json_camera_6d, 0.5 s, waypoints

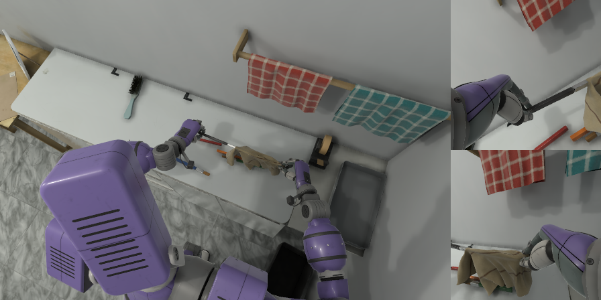R 209 59 1064, -51 -16 85, 36 -93 5, 0, tips 16 42 125, 22 52 126, 5 48 126, -13 47 121. L -94 -66 1111, 28 2 96, -34 94 8, 5, tips 15 -35 125, 21 -54 126, 4 -55 126, -13 -47 122. Base. Camera 1965, -8 -36 -93
{"right": {"position": [0.209, 0.059, 1.064], "rotation": [-0.781, -0.330, -0.530, 0.363, -0.931, 0.045], "gripper": 0.000, "thumb": [0.016, 0.042, 0.125], "index": [0.022, 0.052, 0.126], "middle": [0.005, 0.048, 0.126], "ring": [-0.013, 0.047, 0.121]}, "left": {"position": [-0.094, -0.066, 1.111], "rotation": [0.899, 0.349, -0.265, -0.341, 0.937, 0.080], "gripper": 0.005, "thumb": [0.015, -0.035, 0.125], "index": [0.021, -0.054, 0.126], "middle": [0.004, -0.055, 0.126], "ring": [-0.013, -0.047, 0.122]}, "base": [0.000, 0.000, 0.000]}

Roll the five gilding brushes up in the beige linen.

{"right": {"position": [0.204, 0.062, 1.051], "rotation": [-0.811, -0.313, -0.494, 0.355, -0.935, 0.010], "gripper": 0.000, "thumb": [0.018, 0.064, 0.115], "index": [0.020, 0.037, 0.120], "middle": [0.005, 0.040, 0.122], "ring": [-0.013, 0.047, 0.121]}, "left": {"position": [-0.100, -0.062, 1.101], "rotation": [0.900, 0.346, -0.264, -0.329, 0.938, 0.107], "gripper": 0.000, "thumb": [0.015, -0.055, 0.118], "index": [0.020, -0.042, 0.121], "middle": [0.004, -0.047, 0.122], "ring": [-0.013, -0.047, 0.122]}, "base": [0.000, 0.000, 0.000]}
